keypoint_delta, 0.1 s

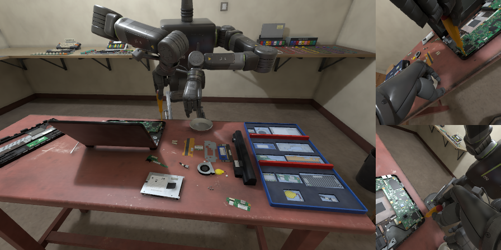R -121 256 628, -12 99 2, -39 -6 92, 8, tips 15 30 124, 16 61 126, 7 45 63, -10 43 56, -22 41 51. L -3 356 656, 0 100 0, 18 0 98, 9, tips 15 -30 125, 15 -64 126, 6 -43 75, -10 -40 66, -21 -39 60. Base. Camera 399, -1 54 84, 100 2 0

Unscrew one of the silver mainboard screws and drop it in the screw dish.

R500496497495499512508500500t501509498i502490497m500500500r500499501l500500500 L500500500t500500500i500500500m500500500r500501499l500500499 B500500500
